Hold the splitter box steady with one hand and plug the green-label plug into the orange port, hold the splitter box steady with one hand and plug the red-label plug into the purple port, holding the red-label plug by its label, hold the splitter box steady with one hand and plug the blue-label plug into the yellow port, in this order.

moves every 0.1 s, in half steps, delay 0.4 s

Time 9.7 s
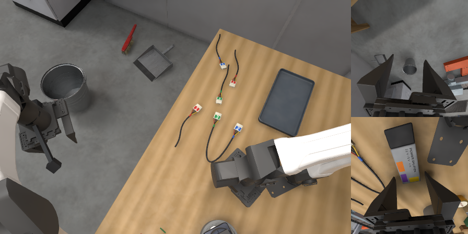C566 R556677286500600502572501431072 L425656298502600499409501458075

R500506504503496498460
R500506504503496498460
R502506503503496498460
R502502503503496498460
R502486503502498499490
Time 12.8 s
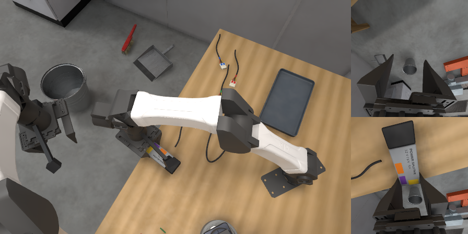C566 R485678302501600501442502418045 L425656298502600499409501458075

hold
R522576502498500480500
hold
hold
R514552501499500487519
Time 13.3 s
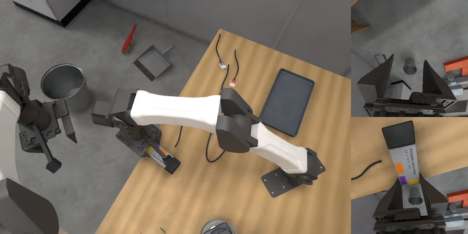C566 R485679302502600499442501419045 L425656298502600499409501458075

R507532501498500492500
R503520501498500497500
R498514497
R500512496
R503510496498500497500
R504498495
R507482496497502495500 L501500497500504500497
R512446505498510501500 L514498488496518500500
R521414518497520506500 L533496477491538500500
R545414543495538507500 L566500467483568503500
R571418573492556509500 L601504459476596502500
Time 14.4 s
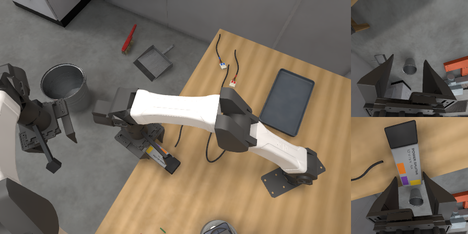C566 R486679302504600499442501419064 L425656298502600499409501458075

R602430603490574506500 L621502457471618505500
R623452624489584504500 L619500458469630506500
R633476630487588501500 L597508464464634509500
R639490624483588498500 L572516469459636514500
R642490613480586497500 L557520479461634520500
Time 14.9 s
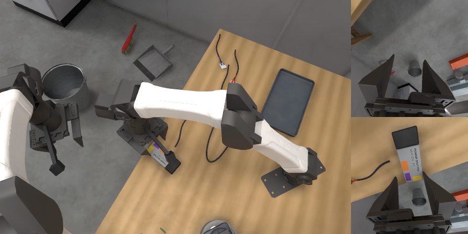C566 R491672305504600497434500425064 L431658297501600493403500476072

R642486606478586498478 L556522489464632525500
R638496599477584499500 L570526497467630530500
R627512591476580498500 L587526504471630535500
R601528578479566500500 L609520510478632538500
R572538563486548503500 L622516514485632538500
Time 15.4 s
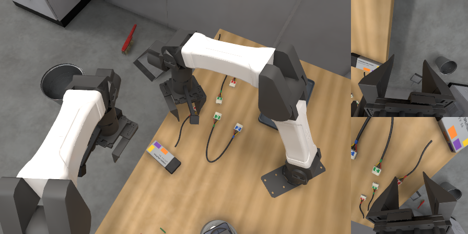C566 R517668329505599487406500466064 L452659293487597481413498548072

R539542537490530503500 L629502517494632538500
R514548513489516501500 L630490519504632535500
L626486516509628532500
R494530494 L621494512510622531500
L602518507508606530500
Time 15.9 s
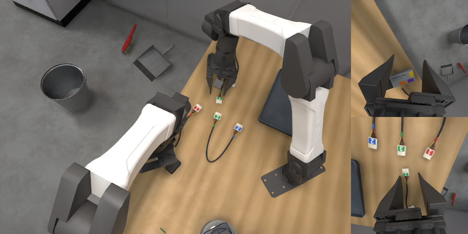C566 R540669348498597476401501511042 L471663292459591489470498595072

L581540505504584528500
L550548506502556524500
L525546507
L508540509501518513500
L499526507499510510500
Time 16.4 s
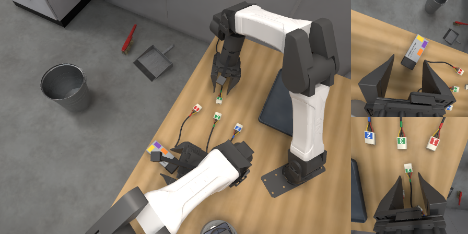C566 R543673351496597474401501517042 L495663291450583525541497591072

hold
L498510505
hold
hold
L491502517505508504500
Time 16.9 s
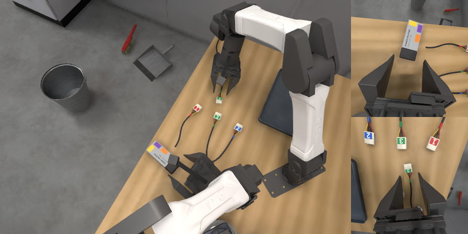C566 R543673351496597474401500517042 L501668291451579536560501580072

L483496530508512502500
L471500537508514502500
L461506540509514504500
L462518535507512505500
L472532523504510507500
L485538513501508506500
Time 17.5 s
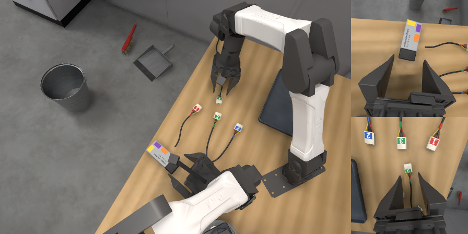C566 R543674351496597474401500517042 L500670292451579537562502578072

L493534508500506504500
L497526506500504504500
hold
hold
hold
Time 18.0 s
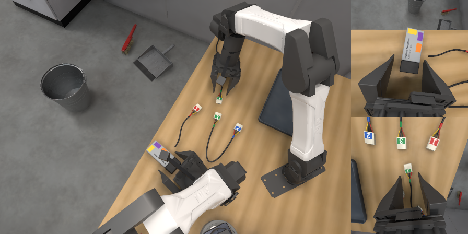C566 R543674351496597474401500517042 L494674295450577539565504576072

hold
L501510502497500504500
L509510500497498502500
L513510499
L516510500497498499500
hold
L509508500
